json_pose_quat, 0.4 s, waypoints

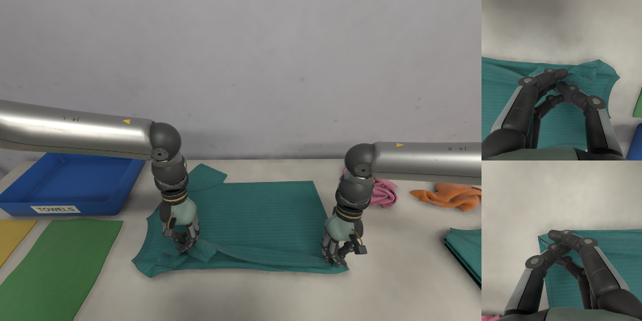R 373 -277 86, -32 0 -95, 0 100 1, 0, tips 0 7 141, 23 -11 141, 0 20 153, -23 -11 140. L 394 159 137, -28 0 -96, -1 100 0, 0, tips 0 1 141, 23 1 143, 0 -15 148, -23 3 141. Base. Head 0 42. Camera 139 -1 672, 74 0 -67, 0 -100 0
{"right": {"position": [0.373, -0.277, 0.086], "rotation": [0.163, 0.002, -0.987, -0.002], "gripper": 0.000, "thumb": [0.000, 0.007, 0.141], "index": [0.023, -0.011, 0.141], "middle": [0.000, 0.020, 0.153], "ring": [-0.023, -0.011, 0.140]}, "left": {"position": [0.394, 0.159, 0.137], "rotation": [0.140, 0.004, -0.990, 0.000], "gripper": 0.000, "thumb": [0.000, 0.001, 0.141], "index": [0.023, 0.001, 0.143], "middle": [0.000, -0.015, 0.148], "ring": [-0.023, 0.003, 0.141]}, "base": [0.000, 0.000, 0.000], "head": [-0.002, 0.735]}

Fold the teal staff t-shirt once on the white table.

{"right": {"position": [0.348, -0.276, 0.087], "rotation": [0.135, 0.003, -0.991, -0.003], "thumb": [0.000, 0.021, 0.131], "index": [0.023, -0.010, 0.141], "middle": [0.000, -0.013, 0.139]}, "left": {"position": [0.348, 0.156, 0.144], "rotation": [0.110, 0.004, -0.994, -0.001], "thumb": [0.000, -0.014, 0.131], "index": [0.023, 0.004, 0.142], "middle": [0.000, 0.005, 0.140]}}
